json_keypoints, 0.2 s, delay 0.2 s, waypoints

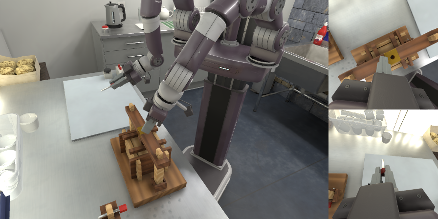R 424 -324 214, 65 -56 -52, -42 -83 37, 13. L 561 -13 212, 18 -37 -91, -90 -44 0, 0. Base. Camera 964 335 673, -67 -46 -58, -59 81 4
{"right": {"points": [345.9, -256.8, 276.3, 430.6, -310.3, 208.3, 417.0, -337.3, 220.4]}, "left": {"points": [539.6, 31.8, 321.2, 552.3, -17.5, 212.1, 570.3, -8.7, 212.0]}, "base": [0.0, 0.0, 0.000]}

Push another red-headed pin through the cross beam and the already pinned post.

{"right": {"points": [344.2, -201.7, 273.1, 431.4, -263.5, 217.7, 421.3, -279.7, 223.5]}, "left": {"points": [540.4, 32.8, 321.3, 552.8, -17.1, 212.4, 570.8, -8.4, 212.3]}, "base": [0.1, 0.1, -0.001]}
